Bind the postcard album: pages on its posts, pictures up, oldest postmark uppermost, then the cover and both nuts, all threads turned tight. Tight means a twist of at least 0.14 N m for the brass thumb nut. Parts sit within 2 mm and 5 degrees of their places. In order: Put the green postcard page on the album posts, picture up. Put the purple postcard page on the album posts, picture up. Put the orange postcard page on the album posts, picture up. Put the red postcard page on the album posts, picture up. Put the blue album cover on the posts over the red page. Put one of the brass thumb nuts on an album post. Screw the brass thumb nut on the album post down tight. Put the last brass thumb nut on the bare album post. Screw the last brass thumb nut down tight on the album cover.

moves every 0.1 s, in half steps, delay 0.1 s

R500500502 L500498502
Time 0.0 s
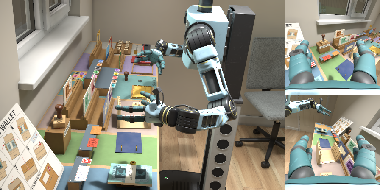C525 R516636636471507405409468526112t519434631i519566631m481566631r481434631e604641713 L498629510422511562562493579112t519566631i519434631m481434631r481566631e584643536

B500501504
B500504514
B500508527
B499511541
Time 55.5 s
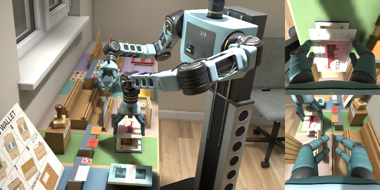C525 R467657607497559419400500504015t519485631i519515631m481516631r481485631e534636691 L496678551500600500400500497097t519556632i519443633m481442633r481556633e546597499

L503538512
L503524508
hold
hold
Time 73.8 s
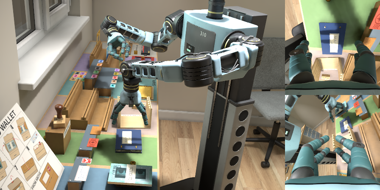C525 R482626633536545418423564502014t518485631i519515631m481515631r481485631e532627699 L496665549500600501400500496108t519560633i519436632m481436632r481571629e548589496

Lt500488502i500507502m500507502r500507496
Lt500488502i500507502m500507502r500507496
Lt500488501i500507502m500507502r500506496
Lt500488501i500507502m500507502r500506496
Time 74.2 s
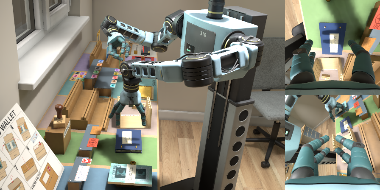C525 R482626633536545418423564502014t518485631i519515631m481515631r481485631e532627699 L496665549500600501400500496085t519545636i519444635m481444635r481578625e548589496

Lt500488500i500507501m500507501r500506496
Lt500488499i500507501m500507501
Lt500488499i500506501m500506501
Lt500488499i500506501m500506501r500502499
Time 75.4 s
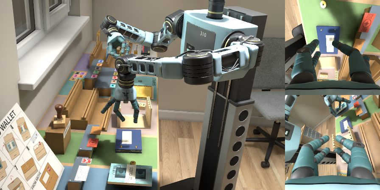C525 R482626633536545418423564502014t518485631i519515631m481515631r481485631e532627699 L490658544500600501400500496032t519506630i519458637m481458637r481587619e548587496

L469458470i500502500
L484476484m500502500r500499501
L495490493r500498502
hold
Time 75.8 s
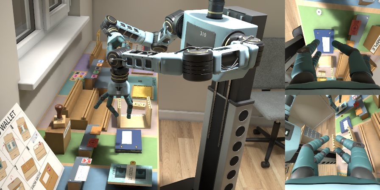C525 R482626633536545418423564502014t518485631i519515631m481515631r481485631e532627699 L485652540500600501400500496030t519506630i519460637m481460637r481587619e547585496

Lr500500501
Li500501500r500501500
Lr500502499
Lr500502499 B500500496
Lr500502498 B500500488
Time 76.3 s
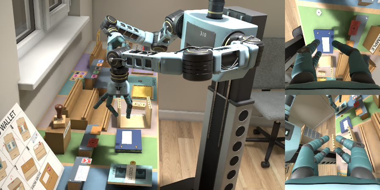C525 R482626633536545418423564502014t518485631i519515631m481515631r481485631e532627699 L484652539500600501400500496029t519506630i519460637m481461637r481587620e547585497

Lr500502498 B500500479
Lr500502498 B500500471
Lr500502498 B500500463
Lm500501500r500502498 B500500455
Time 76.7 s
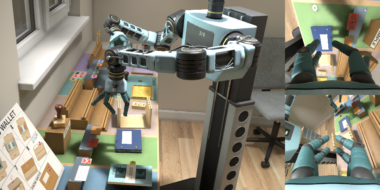C525 R484626637532545417424564505014t518485631i519515631m481515631r481485631e537627702 L482652544500600501400500501029t519506630i519461637m481461637r481589618e541585499

B500501448
Lr500499501 B500501442
B499500436
B499500431
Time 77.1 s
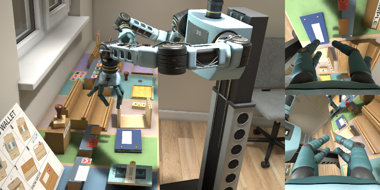C525 R491626654518545412426564518014t518485631i519515631m481515631r481485631e554627709 L474652563500600501402500518029t519506630i519461637m481461637r481591616e526585508

Lr500501499 B500501427
Lr500502498 B500501424
B500500421
Lr500499500 B500500419
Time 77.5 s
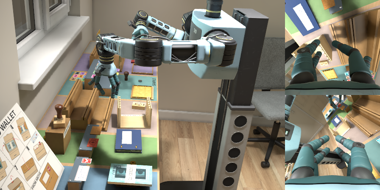C525 R506626674498545411431564534014t518485631i519515631m481515631r481485631e579627714 L468652589501600501408500539029t519506630i519461637m481461637r481591617e507585523

B500501418
Lr500497503 B499501418
Lr500497503 B499501420
Lr500498502 B500500422
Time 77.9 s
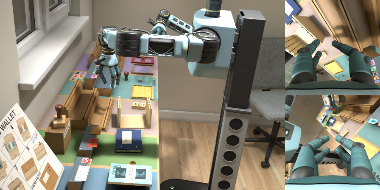C525 R527626692476545414442564550014t518485631i519515631m481515631r481485631e607627713 L469652619501600501420500560029t519506630i519461637m481461637r481590617e491585546

Lr500500499 B500500424
Lr500501499 B500501428
Lr500499500 B500501433
Lr500499501 B500500438
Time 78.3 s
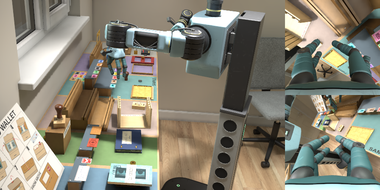C525 R547626703459545421453564561014t518485631i519515631m481515631r481485631e632627705 L476652643501600500434500575029t519506630i519461637m481461637r481588618e481585570

B499500444
B499501451
B500501458
B500500465
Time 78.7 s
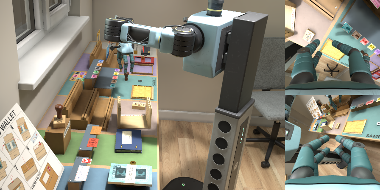C525 R568626709444545431466564569014t518485631i519515631m481515631r481485631e650627696 L487652665501600500451500587029t519506630i519461637m481461637r481588619e478585589

B500500473
B500500482
B500500491
hold
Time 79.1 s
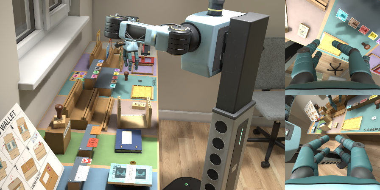C525 R578626710438545436473564572014t518485631i519515631m481515631r481485631e658627690 L492652673501600500458500591029t519506630i519461637m481461637r481587619e477585598

hold
L486494480502486496500
L470488464505470494500
L448482442507450491500
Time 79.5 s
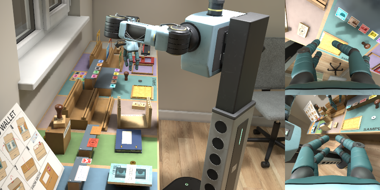C525 R578626710438545436473564572014t518485631i519515631m481515631r481485631e658627690 L492651673501600501457500590029t519506630i519461637m481461637r481587619e477585598

L434480424510436487500
L424480411510424485500e469494384
L416484404512418483500
L413488399512414483500
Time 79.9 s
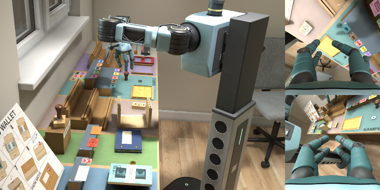C525 R578626710438545436473564572014t518485631i519515631m481515631r481485631e658627690 L484649664506600506434499575029t519506630i519461637m481461637r481587619e471584583

L413492397512412483500
L411496397512410483500
L411500397514410483500e519504373
L411504397516412484500
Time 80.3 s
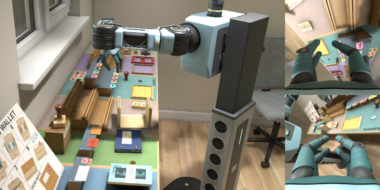C525 R578626710438545436473564572014t518485631i519515631m481515631r481485631e658628690 L470647649510598517406503535029t519506630i519461637m481461637r481587619e469585560

L413508397516412484500
L413512397516412484500
L415514398516412486500
L415518398518414486500
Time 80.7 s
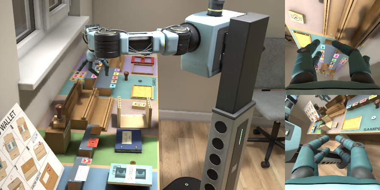C525 R578626710438545436473564572014t518485631i519515631m481515631r481485631e658627690 L453648630506594532403513479029t519506630i519461637m481461637r481587619e474587540

L415520400520414486500
L415524400520414486500
L415526402520416486500
L422526411519424488500
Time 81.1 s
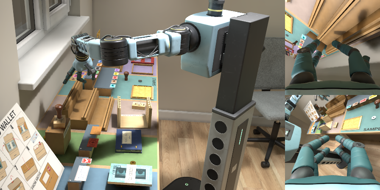C525 R578626710438545436473564572014t518485631i519515631m481515631r481485631e658627690 L438651614495590543427526437029t519506630i519461637m481461637r481587619e481588527

L432524422517434490500
L450520440515450494500
L467514458511466495500
L481508474506480499500
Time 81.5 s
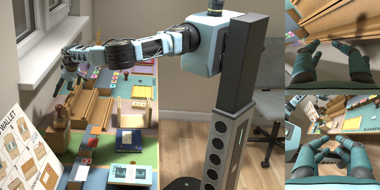C525 R578626710438545436473564572014t518485631i519515631m481515631r481485631e658627690 L426655602484587548456537418029t519506630i519461637m481461637r481587619e486589521

L491502487502490500500
hold
L500500498500498500500
hold
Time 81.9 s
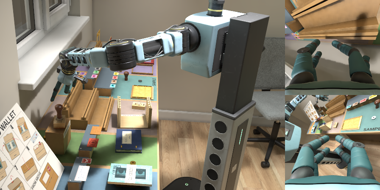C525 R578626710438545436473564572014t518485631i519515631m481515631r481485631e658627690 L422657598479585548466540415029t519506630i519461637m481461637r481587619e487589520

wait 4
L502496500
L504496502
hold
hold
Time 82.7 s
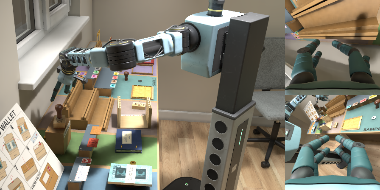C525 R578626710438545436473564572014t518485631i519515631m481515631r481485631e658627690 L422657598479585548467540415029t519506630i519461637m481461637r481587619e487589520

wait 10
Le498500502
Le498500502
Le498500502
Le498500502
Le498500502
Le498502502
L502498500e500502502
Le498502502
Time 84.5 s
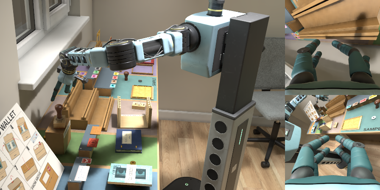C525 R578626710438545436473564572014t518485631i519515631m481515631r481485631e658627690 L423657598480585548467540415029t519506630i519461637m481461637r481587619e487589520

Le498500502
Le523606497
Le525610497
Le525612497
Le525612497
Le525612497
Le525612497
Le525612497
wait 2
L492504483504490500500
L480510467508480501500
L469514452512470501500
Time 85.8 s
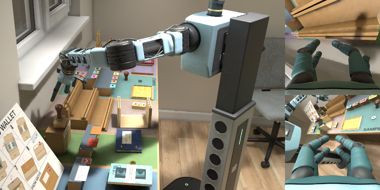C525 R578626710438545436473564572014t518485631i519515631m481515631r481485631e658627690 L422657598479585549467541415029t519506630i519461637m481461637r481587619e487589520

L464516446514466502500
L460520443516462502500
L458522443518462504500
L460528447518462502500
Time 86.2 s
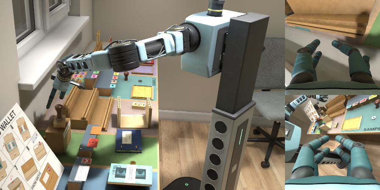C525 R578626710438545436473564572014t518485631i519515631m481515631r481485631e658627690 L415660589468580550485548414029t519506630i519461637m481461637r481587619e489589518

L462532449518464498500
L467538454517464492500
L473540459514466483500
L478540467507470475500
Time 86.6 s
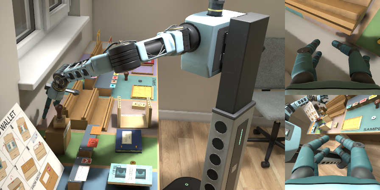C525 R578626710438545436473564572014t518485631i519515631m481515631r481485631e658627690 L409665581460576551505557418029t519506630i519461637m481461637r481587619e490589517

L481538474500474466500
L484532480492478461500
L488524483488482462500
L493514489491488473500
